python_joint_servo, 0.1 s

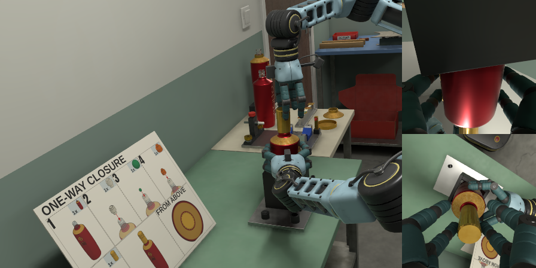R joints 120 10 -108 76 -59 86 128, 486 0 278, 0 0 -100, -38 92 0, 48, tips 19 -32 131, 19 32 131, -19 23 134, -19 -22 134. L joints 59 48 -88 94 9 33 -37, 505 11 162, 23 -97 0, 97 23 1, 74, tips 19 47 131, 19 -44 131, -19 -44 131, -19 45 131. Torso joints 669. Base. Camera 276 1145 673, 35 -87 -35, -93 -33 -14
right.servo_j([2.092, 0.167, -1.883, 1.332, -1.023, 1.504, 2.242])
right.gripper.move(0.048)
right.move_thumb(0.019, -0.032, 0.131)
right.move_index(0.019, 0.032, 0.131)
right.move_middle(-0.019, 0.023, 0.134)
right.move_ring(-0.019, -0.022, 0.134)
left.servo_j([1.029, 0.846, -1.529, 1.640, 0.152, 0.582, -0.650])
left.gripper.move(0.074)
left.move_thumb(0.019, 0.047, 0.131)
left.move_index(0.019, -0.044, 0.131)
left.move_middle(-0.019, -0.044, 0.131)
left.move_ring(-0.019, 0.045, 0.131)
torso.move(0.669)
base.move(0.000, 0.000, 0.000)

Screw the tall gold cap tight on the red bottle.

right.servo_j([2.100, 0.170, -1.887, 1.346, -1.021, 1.496, 2.290])
right.gripper.move(0.047)
right.move_middle(-0.019, 0.014, 0.133)
right.move_ring(-0.019, -0.011, 0.132)
left.servo_j([1.024, 0.853, -1.530, 1.651, 0.157, 0.580, -0.646])
left.gripper.move(0.059)
left.move_thumb(0.018, 0.016, 0.128)
left.move_index(0.017, -0.005, 0.123)
left.move_middle(-0.021, -0.005, 0.121)
left.move_ring(-0.021, 0.003, 0.122)
